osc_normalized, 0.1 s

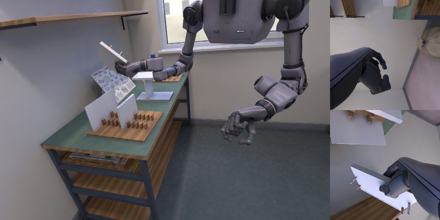R 398 -502 1183, 26 -88 40, 84 0 -55, 10, tips 15 34 124, 22 60 125, 5 59 125, -12 57 121, -30 55 109. L 480 246 1026, 80 20 -57, -38 90 -21, 6, tips 16 -31 108, 22 -62 110, 5 -43 74, -11 -40 66, -27 -38 59. Base. Camera 939 439 1417, -59 -66 -47, -70 71 -11

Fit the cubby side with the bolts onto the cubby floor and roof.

[-0.052, -0.073, -0.057, 0.040, -0.059, -0.085, 1.00, 0.000, 0.000, 0.000, 0.000, 0.000, 0.000, 0.000, 0.000, 0.000, 0.000, 0.000, 0.000, 0.000, 0.000, 0.000, 0.000, 0.000, 0.000, 0.000, 0.000, 0.000, 0.86, 0.000, 0.000, 0.000, 0.000, 0.000, 0.000, 0.000, 0.000, 0.000, 0.000, 0.000, 0.000, 0.000, 0.000, 0.000, 0.000, 0.000, 0.000]
